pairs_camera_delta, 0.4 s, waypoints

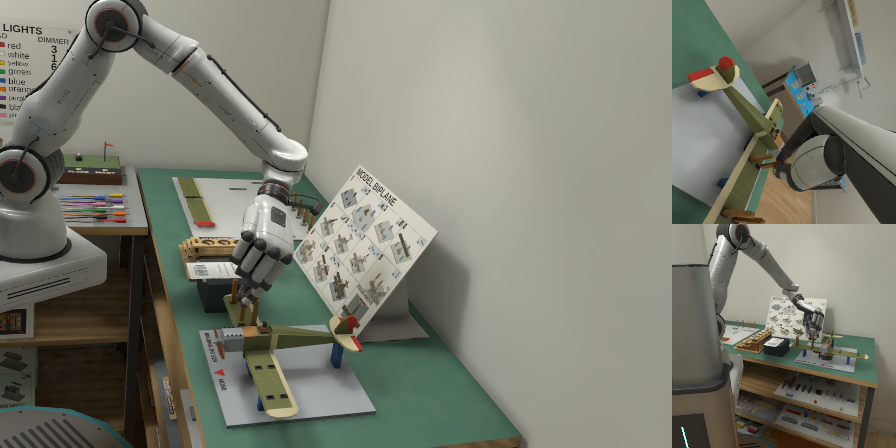R -175 139 1341, -51 86 10, 34 31 -89, 0, tips 21 56 176, 23 77 178, 9 64 89, -15 61 79, -31 60 72. Base. Camera 793, 16 -91 -38

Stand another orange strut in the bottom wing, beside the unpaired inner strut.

position x=-1 y=+3 z=+2 rotation rx=+0.2 ry=+0.3 rz=-0.7 thumb thumb_x=+3 thumb_y=+16 thumb_z=-6 index index_x=+3 index_y=-16 index_z=-6 middle middle_x=+0 middle_y=+0 middle_z=+1 ring ring_x=+0 ring_y=+0 ring_z=+0 little little_x=+1 little_y=+0 little_z=+0 | base forward=+0 left=+0 turn_left=+0.0
